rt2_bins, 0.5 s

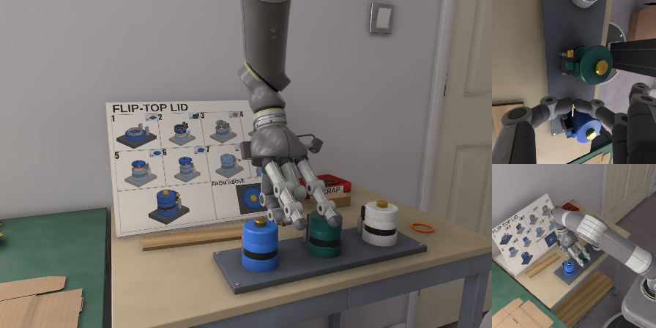R 550 -34 64, -38 7 -92, -91 17 39, 2, tips 0 -15 158, 30 108 170, 0 10 161, -30 113 166. Base. Camera 93 319 303, 84 -50 -22, -51 -86 0

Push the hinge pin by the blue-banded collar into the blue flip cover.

0 134 135 130 140 196 132 255 128 128 128 128 128 128 128 128 128 128 128 128 128 128 128
